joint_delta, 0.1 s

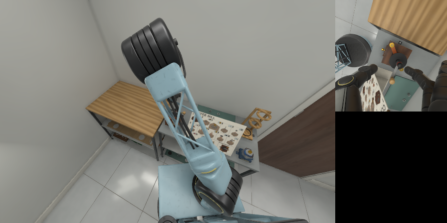R joints -46 36 -45 113 36 43 -11, 654 108 285, 4 -2 -100, 99 -15 4, 71, tips 0 -48 175, 30 125 157, 0 46 177, -30 125 157. Torso joints 660. Base. Camera 16 197 986, 64 -5 -77, -8 -100 0

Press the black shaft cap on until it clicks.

R477486489507485511522499t500502499i500499500m500500500r500500500 B500500500
